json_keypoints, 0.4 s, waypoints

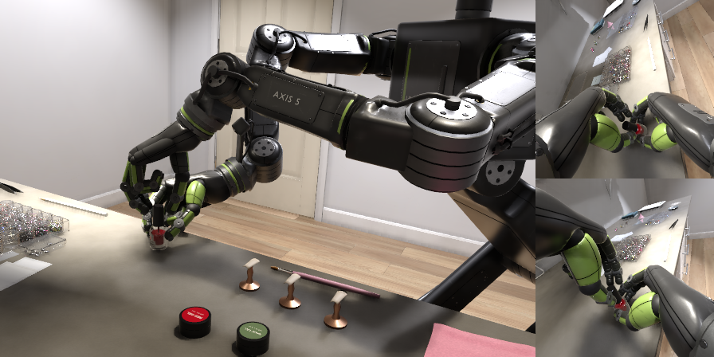R 610 94 27, 50 66 -56, 82 -58 5, 19, tips 15 28 125, 25 62 126, 6 62 125, -10 43 56, -22 42 51. L 612 98 70, 1 1 -100, -94 33 -1, 24, tips 15 -27 125, 23 -66 125, 6 -67 126, -10 -40 66, -21 -39 59. Camera 654 796 314, -28 -92 -27, -96 28 6
{"right": {"points": [550.0, 14.5, 94.3, 594.1, 105.0, 26.2, 625.7, 82.6, 28.0], "thumb": [15.1, 28.2, 124.6], "index": [24.6, 62.1, 125.6], "middle": [6.4, 61.7, 125.3], "ring": [-10.0, 42.9, 55.8], "little": [-21.8, 41.7, 51.1]}, "left": {"points": [611.1, 97.4, 190.1, 591.8, 105.7, 69.9, 633.2, 91.1, 70.3], "thumb": [14.9, -27.5, 124.7], "index": [23.5, -66.1, 125.1], "middle": [6.0, -66.6, 125.6], "ring": [-9.8, -40.0, 66.0], "little": [-21.1, -39.4, 59.4]}}

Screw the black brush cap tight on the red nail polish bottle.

{"right": {"points": [550.1, 14.3, 91.9, 600.1, 100.3, 23.7, 619.3, 86.7, 24.7], "thumb": [17.1, 56.2, 113.6], "index": [20.7, 45.2, 118.8], "middle": [5.7, 49.4, 120.2], "ring": [-10.1, 43.2, 55.6], "little": [-21.4, 41.6, 51.2]}, "left": {"points": [611.1, 97.2, 190.4, 597.5, 103.6, 70.3, 627.0, 93.1, 70.5], "thumb": [14.9, -34.5, 124.7], "index": [23.5, -60.6, 125.5], "middle": [6.0, -59.6, 125.7], "little": [-20.9, -39.4, 59.6]}}
